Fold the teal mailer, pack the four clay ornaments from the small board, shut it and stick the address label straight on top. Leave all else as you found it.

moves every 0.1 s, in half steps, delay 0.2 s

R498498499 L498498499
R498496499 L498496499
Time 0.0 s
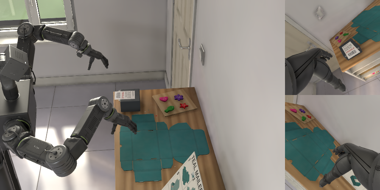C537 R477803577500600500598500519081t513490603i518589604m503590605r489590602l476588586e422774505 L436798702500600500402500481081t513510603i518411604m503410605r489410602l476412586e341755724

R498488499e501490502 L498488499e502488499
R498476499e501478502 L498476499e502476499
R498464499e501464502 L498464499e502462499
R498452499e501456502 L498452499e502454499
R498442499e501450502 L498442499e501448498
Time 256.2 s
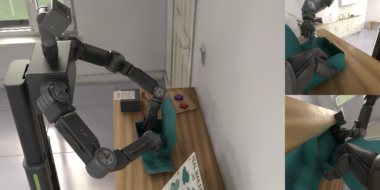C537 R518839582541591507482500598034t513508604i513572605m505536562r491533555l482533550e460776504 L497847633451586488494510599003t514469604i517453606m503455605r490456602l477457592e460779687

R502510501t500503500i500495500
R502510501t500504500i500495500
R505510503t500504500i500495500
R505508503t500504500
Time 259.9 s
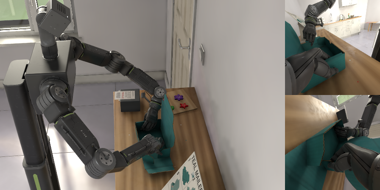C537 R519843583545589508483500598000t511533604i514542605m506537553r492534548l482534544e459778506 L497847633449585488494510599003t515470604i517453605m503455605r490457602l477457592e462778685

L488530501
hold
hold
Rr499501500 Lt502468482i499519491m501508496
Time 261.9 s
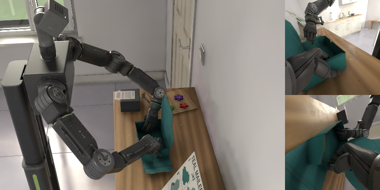C537 R518843583545589508482500598004t512527604i513549605m506537554r491535548l481535543e459778506 L498848633451586489493509599019t515477604i516446605m503447605r489450602l477449592e462777684

Rl501499505 L506504498499500502500t498496500i501502500m500501500r501498501l500499500
Lr500502501
Rm500500502r500500502l500499503 Lt500495500r500504500
Rm500500502l500500501
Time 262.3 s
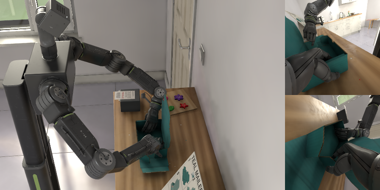C537 R519844583544589508482500598010t513523604i513556605m506536560r491534554l482533548e460778506 L500848634455589489493508599023t513479604i518444605m503444605r490442602l477443592e461777687

Rl500500501 L490502501498500509500t500496500
R489484497 L490496503499498502500t500505500i500493500m500493500r500493500l500492500
R476456496500502500500m499501501 L491482505500494492500t500512500i500488500m500488501r500489500l500487500
R468436490501510504500 L491468505499492484500t501520499i500483500m500484500r500483500l500483500
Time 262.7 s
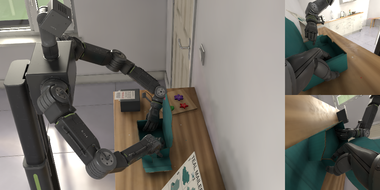C537 R519843583544589508482500598010t513523604i513556605m506536561r491534555l482533550e459778505 L500848634454588489492508599022t512478605i518444605m503444605r489443602l477442592e461777687

R468436484503524510500 L491456505500492477500t500520499i500482500m500482500r500485501l500484498
R475450478504534513500 L490454503500494473500t500514500i500486500m500486500r500485500
R483464476504538515500 L494454500500494471500l500493497
R488472474504540515500 L498456499500496471500e480468545
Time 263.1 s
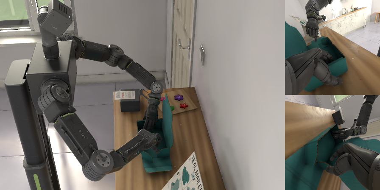C537 R514833580541591504494498600011t513523604i513556605m505537562r491534555l482533550e456774498 L499842635466593488489509599064t512499604i518423605m503423605r489424603l477422591e457773698

R491476476505540517500 L497456497500496471500
R490478474505540517500 L497458488500498471500l500498499
R490478474504540515500 L498462471500496471500
R489482468506540515500 L502466449497496474500
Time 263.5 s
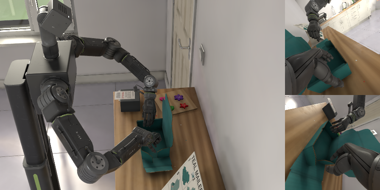C537 R512828576532595498518496598011t513523604i513556605m505537562r491534555l482533550e452772495 L500834634484598488488510599070t512502605i518420605m503420605r489419602l477421590e453767706

R491488463508540512500 L507472429495496476500
R491494455510540512500 L507478417494498481500
R491500446510542512500 L508482412493498483500e534502465
R492506442509542510500 L510488412492498488500
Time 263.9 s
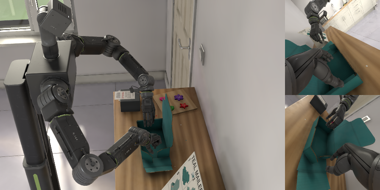C537 R510826570524597495539495592011t513523604i513556605m505537562r491534555l482533550e449772492 L501829625497599486487513598070t512502605i518420605m503420605r489419602l477421590e453766706

R489508441511540509500 L514494411492500494500
R491508440511540509500 L514504413492502502500
R491508440511540509500 L516510412492502509500
R491508440511542509500 L517514414493502512500
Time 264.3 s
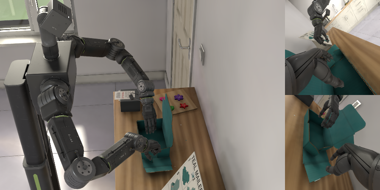C537 R509827559516599497564492577011t513523604i513556605m505537562r491534555l482533550e441769486 L504828607502598482488518598070t512502605i518420605m503420605r489419602l477421590e461768696

R489508441511542509500 L517514414492502515500
R489506441510540507500 L518514418493502512500e527524413
R490506443510540507500 L514514425493502512500e522520417
R491504455508532506500 L511510443494502508500
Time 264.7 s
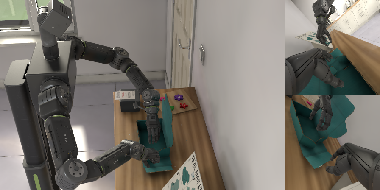C537 R507828548509600501581492558011t513523604i513556605m505537562r491534555l482533550e434766482 L508831592494597478488521597070t512502605i518420605m503420605r489419602l477421590e467773681

R495504474504520505500 L504504470
R497500490501508502500
hold
hold
